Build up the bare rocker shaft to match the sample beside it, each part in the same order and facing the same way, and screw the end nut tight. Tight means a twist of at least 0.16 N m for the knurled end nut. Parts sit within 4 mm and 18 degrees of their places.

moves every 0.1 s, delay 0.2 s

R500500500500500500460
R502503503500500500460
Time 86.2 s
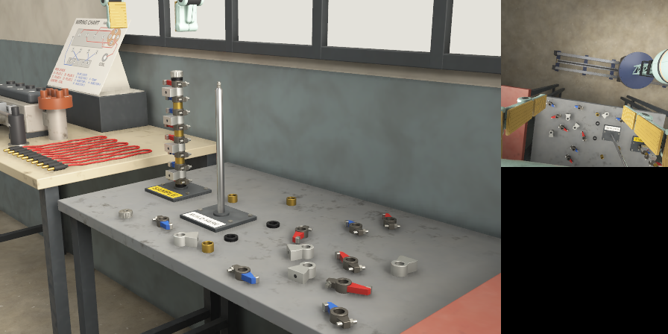C515 R460509494500600500432500573176e371365544

R504509507500500500460
R509519515499503501460
R514530523498506503460
R518537530496509504460
R519540532495513506460
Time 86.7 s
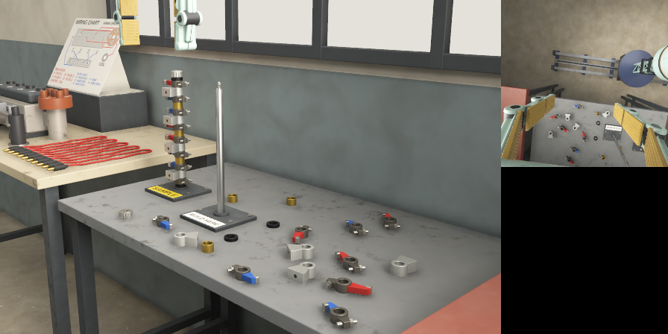C515 R463517500498600499435500576130e377368545

R518539532495514507460
R519541532496514507460
R518541532496515507461
R518541532496515507500
R517541532497514507500
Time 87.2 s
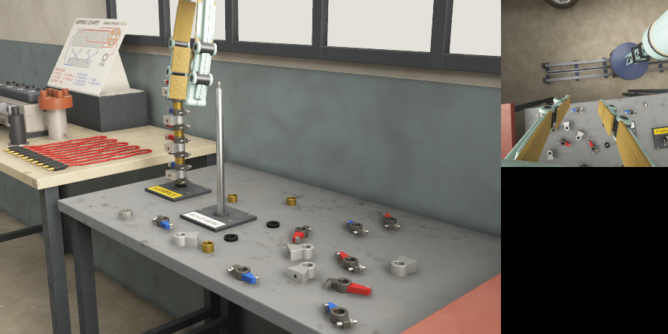C515 R473539518483598492458500591058e400381551

R517541532498514507500
R517541532499515507500
R518542532499515507500
R517542532500515507500
R516543532501515507500
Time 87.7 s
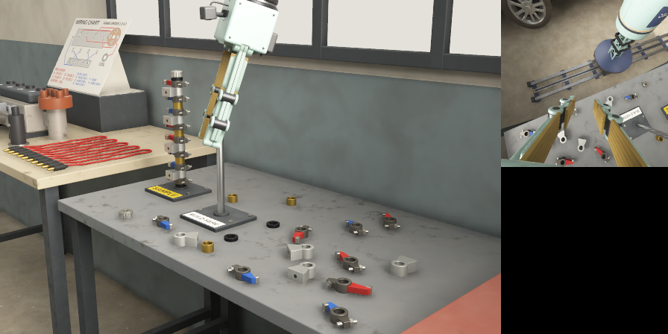C515 R483561535466594494485501599048e425403557

R515543531501515507500
R515543532501515507500
R515544532502515507500
R513544531503515507500
R511543529504514506500
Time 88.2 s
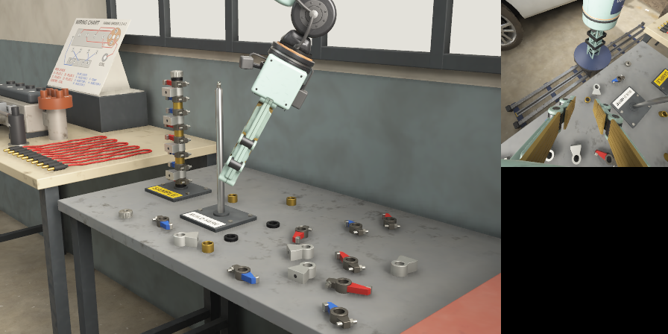C515 R491585553451587505513502599048e446432561

R509542528503512505500
R505537523503508503500
R502531518502504500500
R499521511502502498500
R498514506
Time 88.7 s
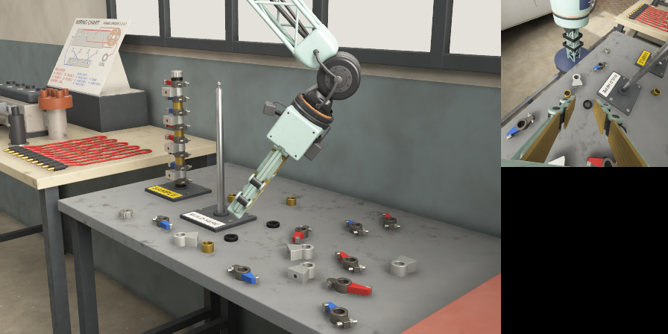C515 R495606567444581516529502596048e457456563

R497507502
hold
hold
hold
R500501500
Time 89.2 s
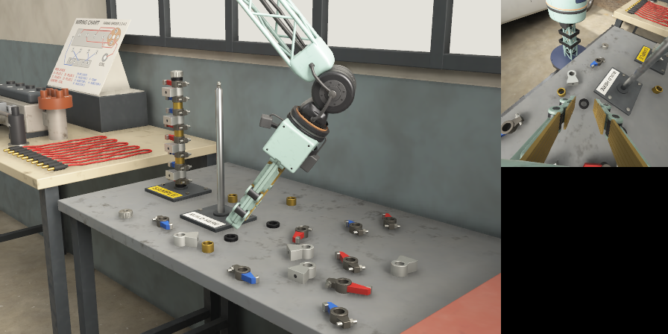C515 R494610569445582517530500595048e457457563

R498504501
R494509502
R489516504
R487520504
R490517504
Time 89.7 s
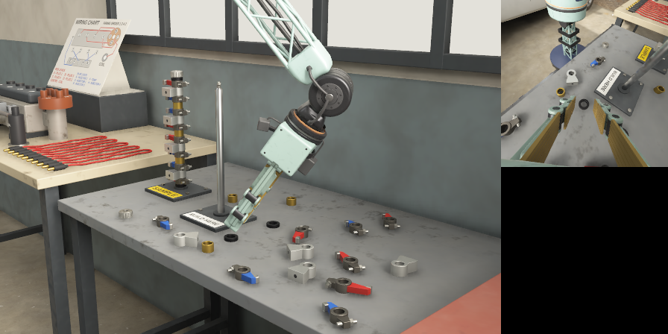C515 R492612569445582518530500595048e457457563

R493510502
R497503501
hold
hold
hold
